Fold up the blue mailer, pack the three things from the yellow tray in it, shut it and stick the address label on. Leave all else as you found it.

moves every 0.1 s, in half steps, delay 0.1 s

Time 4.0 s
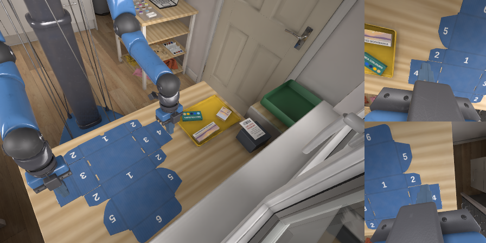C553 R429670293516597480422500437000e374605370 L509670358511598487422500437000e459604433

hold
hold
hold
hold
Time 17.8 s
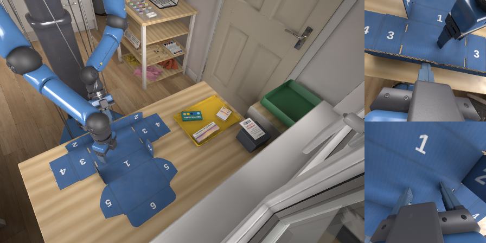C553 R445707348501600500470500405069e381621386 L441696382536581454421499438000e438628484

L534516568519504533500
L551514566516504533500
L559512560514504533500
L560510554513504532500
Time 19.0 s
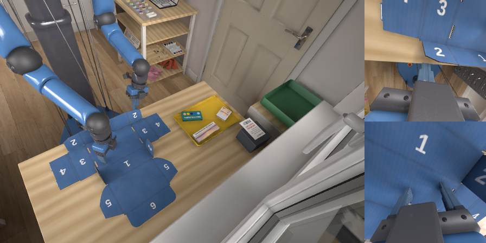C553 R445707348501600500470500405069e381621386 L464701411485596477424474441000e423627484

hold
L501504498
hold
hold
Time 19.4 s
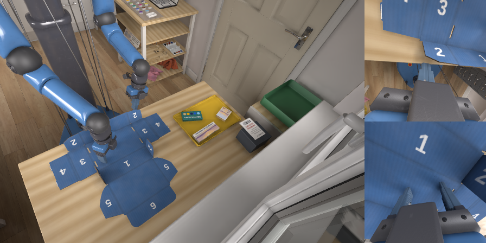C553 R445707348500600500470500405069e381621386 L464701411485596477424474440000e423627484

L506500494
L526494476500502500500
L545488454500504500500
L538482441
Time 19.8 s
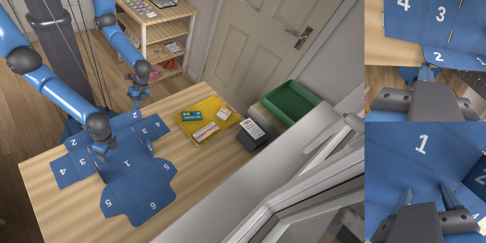C553 R445707348501600500470500405069e381621386 L468700408485596477423474441000e425628482

L519480438
L499480438
L485482438
L487488439
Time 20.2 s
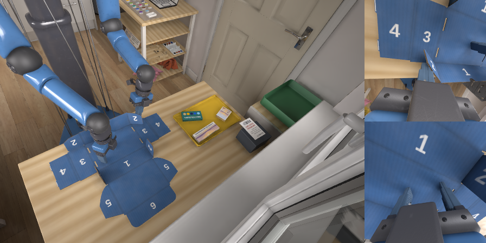C553 R445707348500600500470500405069e380621386 L470696395485596477423474442000e433629473

L496492439
L496496444
L488502451
L469514468
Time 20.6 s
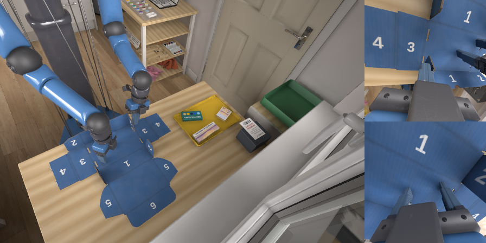C553 R445707348500600500470500405069e381621386 L468694382485596478423474442000e438629465

L452526488
L445532505
L451532512
L472520510
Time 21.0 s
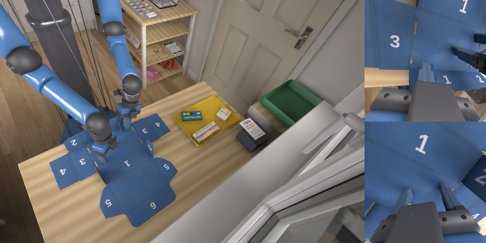C553 R445707348501600500470500405069e381621386 L458700381485596477423474442000e437629465

L492508503
hold
hold
hold
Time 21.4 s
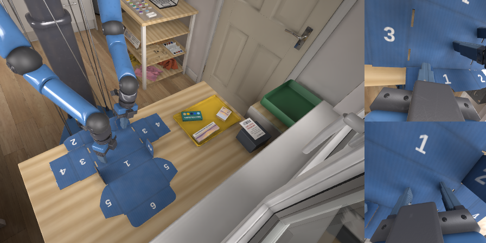C553 R445707348500600500470500405069e381621386 L455701382485596477423474442000e436629468

L531480492
L557456487
L556438489504502497500
L545432497507502495500
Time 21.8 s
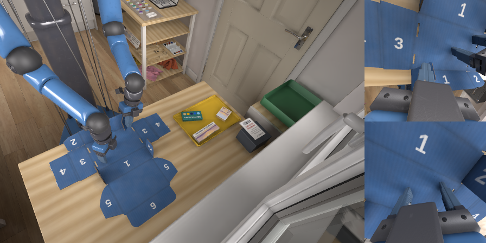C553 R445707348500600500470500405069e381621386 L463695380485596477423474442000e437629465

L552442509511500492500
L565462523514500491500
L577488534514500491500
L584512542514500491500
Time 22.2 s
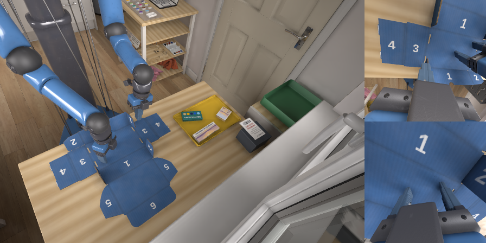C553 R445707348501600500470500405069e381621386 L475683384490598485421484441000e440628461

L588522544514500491500
L586526543514502491500
L581538539514502491500
L575552533511500492500
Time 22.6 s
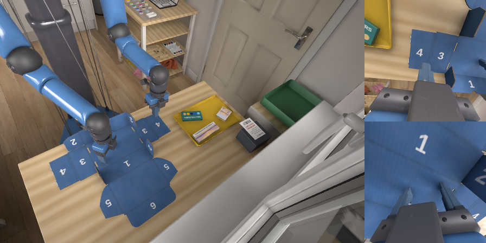C553 R445707348501600500470500405069e380621386 L496690395497600496420495440000e446627457

L563568526507500495500
L551576520505500496500
L531564510
L511546501
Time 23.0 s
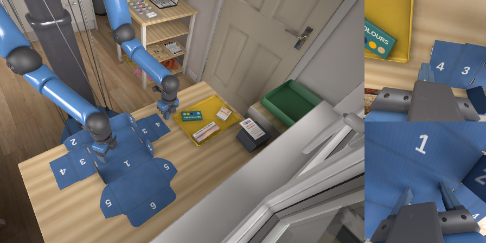C553 R445707348500600500470500405069e380621386 L507703400499600500420500440000e451626454

L501530498
L497518496
L497508494
L493506492
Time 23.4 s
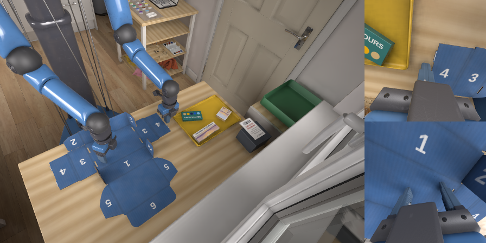C553 R445707348501600500470500405069e381621386 L507708400500600500420500440000e452626453

L490506488
L488504489
L489488490
L493470492
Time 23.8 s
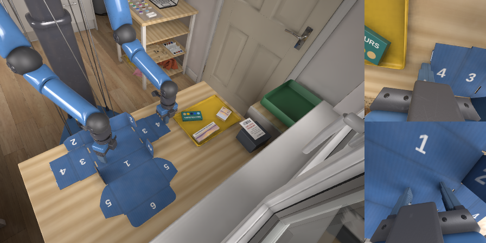C553 R445707348500600500470500404069e381621386 L505707399500600500420501440000e451626453

L491462491
L487462486
L482464483
L477468479
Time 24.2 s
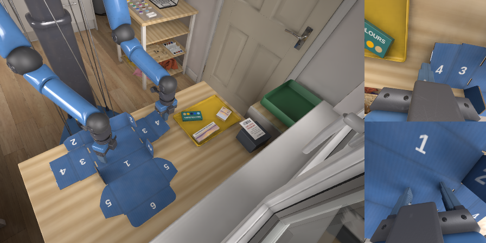C553 R445707348500600500470500404069e381621386 L503698397501600500420501440000e449626454

L474472477
L477480479498500504500
L503504499494500508500
L531528519488500514500
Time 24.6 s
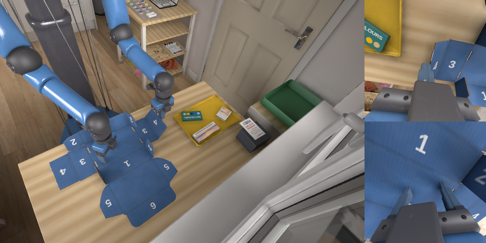C553 R445707348501600500470500404069e381621386 L500693395500600500420500440000e448627455

L533542520488500519500
L519546512488500519500
L511546506486500518500
L506538501486500518500
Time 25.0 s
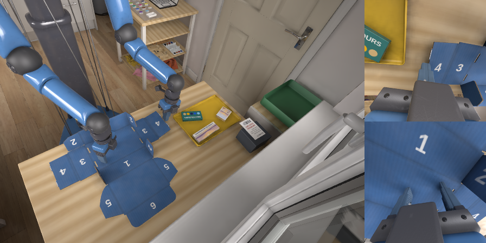C553 R445707348500600500470500404069e380621386 L505703399486599490421483441000e453626454

L495500493486500518500
L482462483486500518500
L474440477485498515500
L466432471485498510500
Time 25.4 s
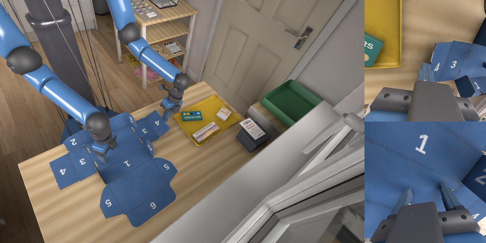C553 R445707348500600500470500404069e380621386 L503700397474594479424467444000e456625454

L458432464491498504500
L452438459495498497500
L445446455497498492500
L440454455498496490500
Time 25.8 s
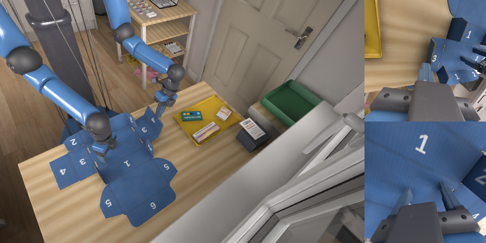C553 R445707348500600500470500404069e381621386 L492684389475593473425464445000e448627458

L436466450497496492500
L430478447499498493500
L430492445499498493500
L436504450499498493500
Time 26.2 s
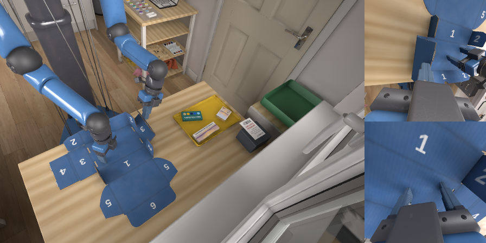C553 R445707348500600500470500404069e381621386 L477678378482594471424468443000e442628460

L460506468
hold
L501502498499500502500
hold
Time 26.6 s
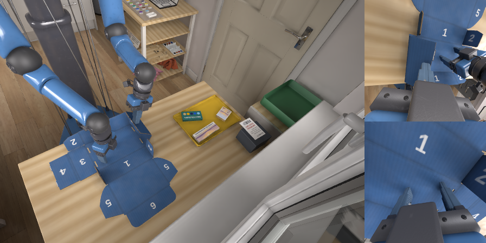C553 R445707348501600500470500404069e381621386 L472678374484594471424470443000e441628459

hold
L510464503501514498500
L516432508503530495510
L508444506504534493500
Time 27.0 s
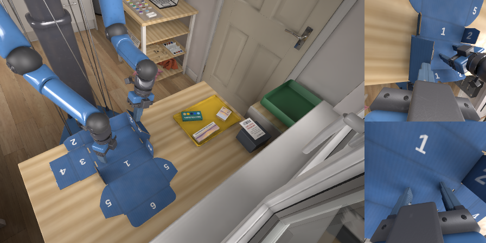C553 R445707348501600500470500404069e381621386 L473673375483594472419470449000e442628459

L496474503503534495523
L488494498503536495500
R492516503 L484504496503536495526
R490492502503504499500 L481508497503534495500
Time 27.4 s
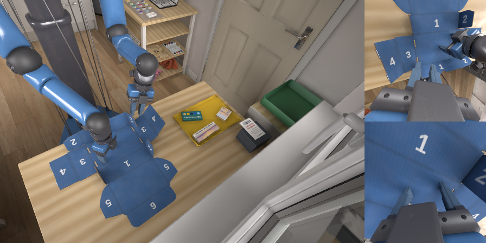C553 R445707348501600500470500404069e381621386 L472668376481596479407475472029e443627456

R487466500504508497493 L480508499503534495512
R482444495503512495500 L479508500504534493500
R470442498503514495480 L477510501504534493511
R462454500503514495500 L475512505503534495500
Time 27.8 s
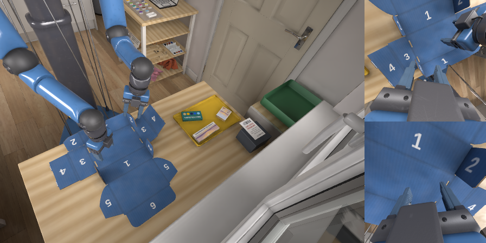C553 R440698347503600502462503407066e373624389 L467670375481597488402481500058e443627453

R460468499505516496471 L474512507503534495509
R458476498505516496500 L472516506503534495500
R458478498505514496487 L472520506503534495508
R456480497505514496500 L469524508501534494500
